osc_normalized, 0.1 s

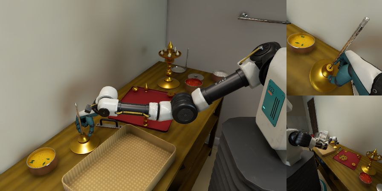R 725 -225 62, 12 23 -97, 91 -42 2, 25, tips 15 19 124, 15 75 125, 7 43 74, -10 40 66, -21 39 60. Base. Camera 423 505 728, 4 -84 -54, -100 -3 -2

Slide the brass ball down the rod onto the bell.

[-0.051, -0.117, 0.024, 0.002, 0.001, -0.027, 0.38, 0.000, 0.000, 0.000, 0.000, 0.000, 0.000, 0.000, 0.000, 0.000, 0.000, 0.000, 0.000, 0.000, 0.000, 0.000, 0.000, 0.000, 0.000]
